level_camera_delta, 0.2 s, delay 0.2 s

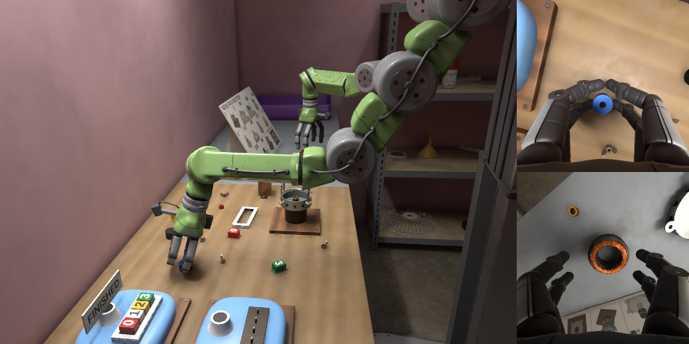R 191 485 1505, 0 100 0, -62 0 -79, 97, tips 18 -56 146, 18 56 146, -18 56 147, -18 -56 146. L -210 536 786, -34 94 -4, -12 0 99, 1, tips 18 11 143, 18 -6 142, -18 -21 146, -18 21 146. Base. Camera 563, -1 37 93, 100 4 0

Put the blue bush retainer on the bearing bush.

R500500500500500500499t500500500i500500500m500500500r500500500 L527441520499494500499t500500499i500500500m500516495r500484494 B500500500
